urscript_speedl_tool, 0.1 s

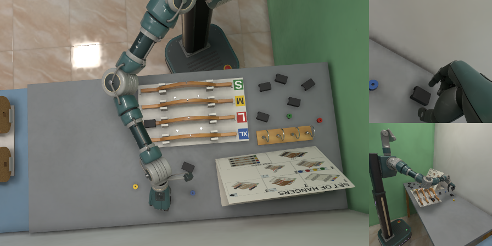R -76 1262 -119, 3 100 0, -4 0 -100, 28, tips 15 17 124, 15 77 125, 6 44 74, -10 40 66, -22 39 60. Base. Camera 2119, 0 99 13, 100 1 0

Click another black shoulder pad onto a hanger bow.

speedl(in_tool([-0.005, 0.011, 0.038, 0.00, 0.00, 0.00]), a=5)
rq_move(179)
set_thumb([0.000, 0.000, 0.000])
set_index([0.000, 0.000, 0.000])
set_middle([0.000, 0.000, 0.000])
set_ring([0.000, 0.000, 0.000])
set_little([0.000, 0.000, 0.000])
set_base([0.000, 0.000, 0.00])
